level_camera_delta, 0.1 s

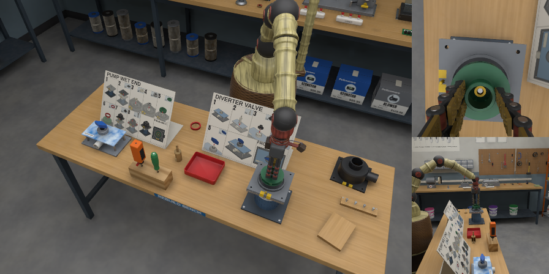R 247 1039 804, 0 100 1, 32 0 95, 42. Base. Camera 1259, -1 72 69, 100 2 0

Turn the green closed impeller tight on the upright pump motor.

R500501499499524500490 B500500500
